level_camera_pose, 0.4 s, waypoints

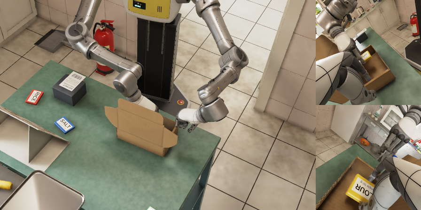R 26 1433 1155, 0 100 0, 90 0 -43, 35, tips 13 15 134, 16 83 135, 7 48 68, -11 47 60. L 183 1397 1092, -3 100 3, 90 4 -43, 14, tips 15 -29 134, 17 -71 135, 7 -47 81, -11 -44 71. Base. Camera 2362, 4 75 66, 100 -5 0
R506858539500600500590500457035t500500500i500500500m500500500r500500500 L546849523497600503590504457014t500500500i500500500m500500500r500500500 B500500500

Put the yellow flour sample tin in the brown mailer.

R506872538500600500590500457020t501518498i502483498
